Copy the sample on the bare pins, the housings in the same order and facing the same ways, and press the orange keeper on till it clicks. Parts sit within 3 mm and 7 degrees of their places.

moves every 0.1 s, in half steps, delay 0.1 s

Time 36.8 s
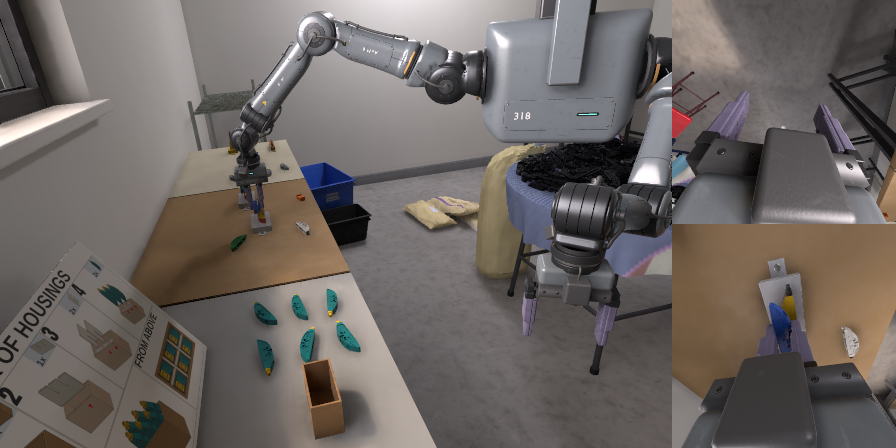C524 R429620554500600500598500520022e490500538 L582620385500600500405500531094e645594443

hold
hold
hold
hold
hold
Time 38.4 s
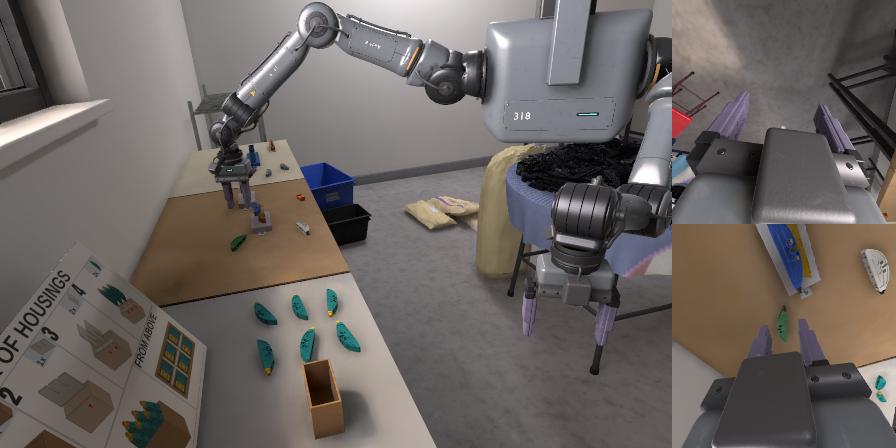C524 R421611530500600500599500489040e491497531 L582620385500600500405500531094e645594443

R483564448500518500500
R489566470499510502500
R495554487499504502500
R498536496
R498516499
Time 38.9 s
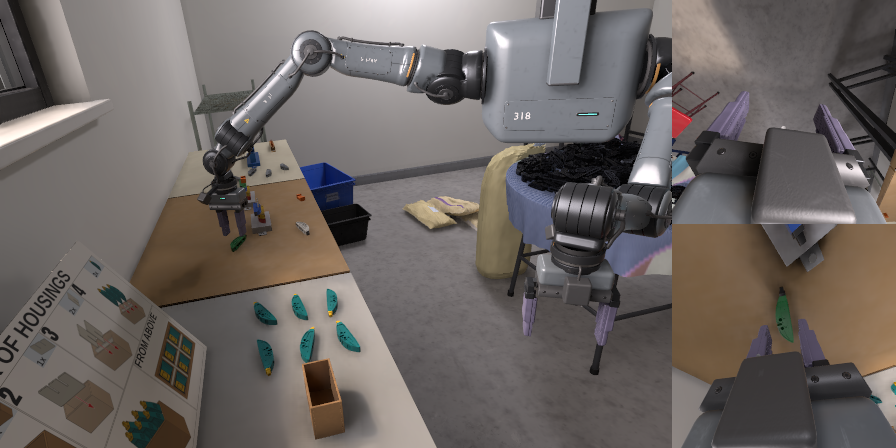C524 R418627520500600500597500477040e485512526 L582620385500600500405500531094e645594443

hold
R500500500
hold
R500502500
R498512499
R500524500
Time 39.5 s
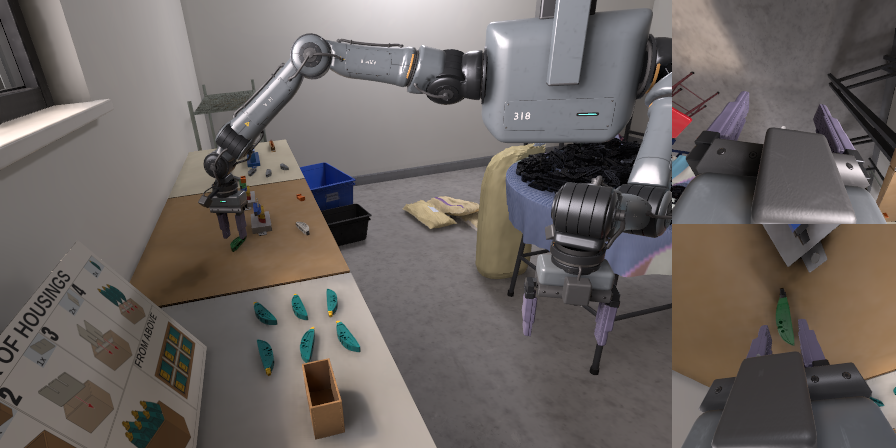C524 R417628520500600499597500478040e485514526 L582620385500600500405500531094e645594443

R502528501
R500524500
R498514499
hold
hold
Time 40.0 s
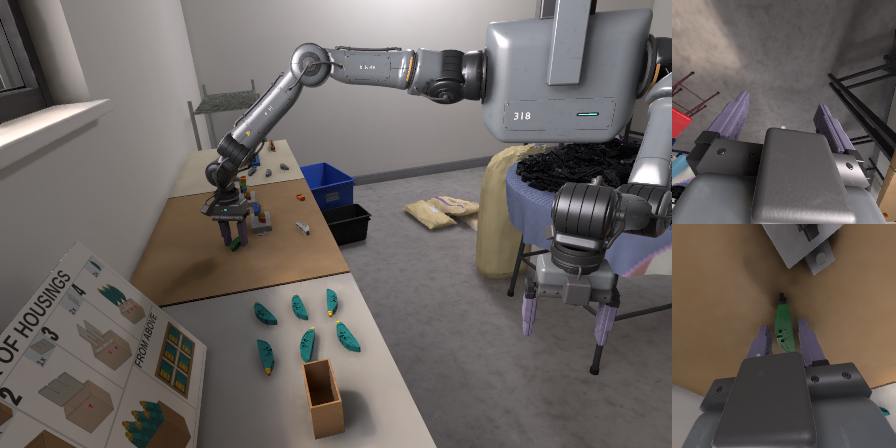C524 R417634520500600500597500478040e484519526 L582620385500600500405500531094e645594443

R500498500502500501478
hold
R500500500
hold
hold
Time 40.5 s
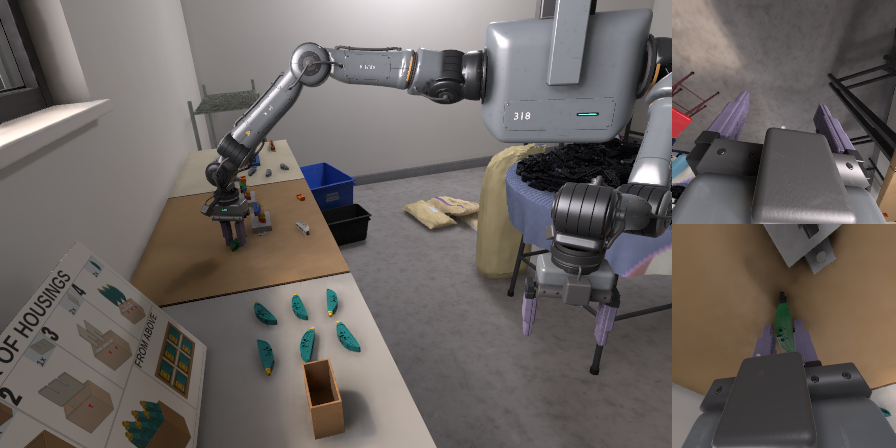C524 R417634520499600500598501478022e484518526 L582620385500600500405500531094e645594443

hold
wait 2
R502486501498502499500
R502470501498504499500
R500462500500510500500
R500462503501520498500
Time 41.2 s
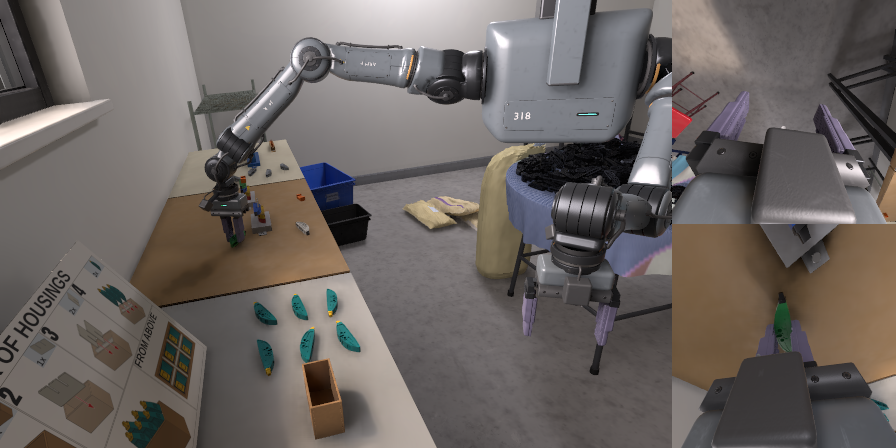C524 R417629520500600499597500475022e485516526 L582620385500600500405500531094e645594443

R503464507501536498500
R505466511500550500500
R503466512500560500500
R505466513501568498500
R507468517501572498500
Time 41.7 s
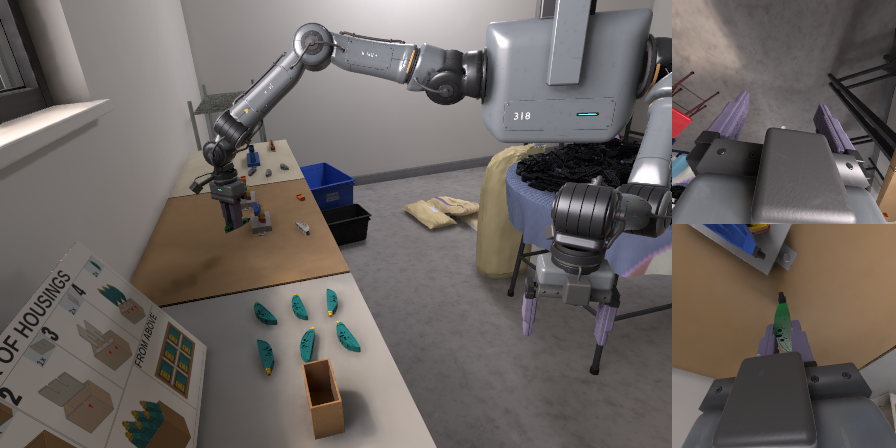C524 R418619523500600500577500436022e487508531 L582620385500600500405500531094e645594443

R508470520500572500500
R508474523500570500500
R510476527500572500500
R509480529500572500500
R510482531501572498500
